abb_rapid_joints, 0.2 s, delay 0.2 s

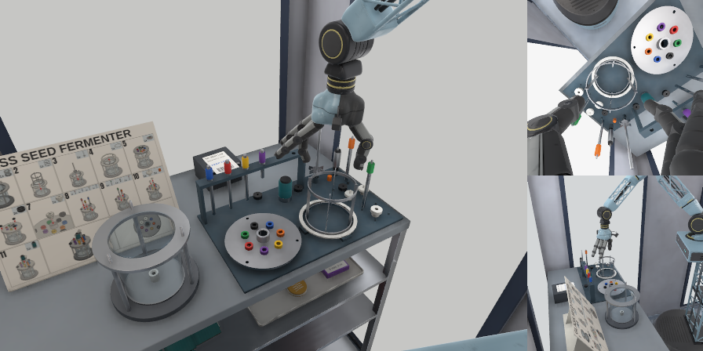R joints 29 41 39 106 -35 46 -37, 705 8 216, -1 0 -100, 40 91 0, 103, tips 0 -65 176, 30 125 157, 0 62 178, -30 125 157. Torso joints 647. Camera 2 285 690, 81 -12 -58, -16 -99 -1
MoveAbsJ [28.6,41.4,39.2,105.7,-35.2,46.0,-37.0], vmax, fine, tool0;
g_MoveTo 103.4;
Set_thumb [0.0,-64.8,176.2];
Set_index [30.3,124.7,156.9];
Set_middle [0.0,61.9,178.0];
Set_ring [-30.3,124.7,156.9];
Set_torso [646.8];

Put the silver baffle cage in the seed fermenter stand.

MoveAbsJ [27.7,43.5,36.9,106.8,-37.2,42.7,-36.0], vmax, fine, tool0;
g_MoveTo 103.7;
Set_thumb [0.0,-65.2,176.3];
Set_index [30.3,124.6,156.9];
Set_middle [0.0,62.3,177.7];
Set_ring [-30.3,124.6,157.0];
